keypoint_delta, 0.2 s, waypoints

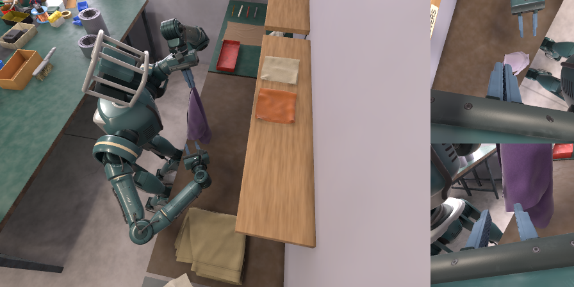R -112 956 579, -30 24 92, 95 -1 31, 36. L -95 677 698, 27 90 -33, -96 28 -1, 2. Base. Camera 1929, 0 85 53, 100 0 0

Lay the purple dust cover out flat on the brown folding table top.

R500500501499500501499500501 L500500500496501500504499500 B500500500
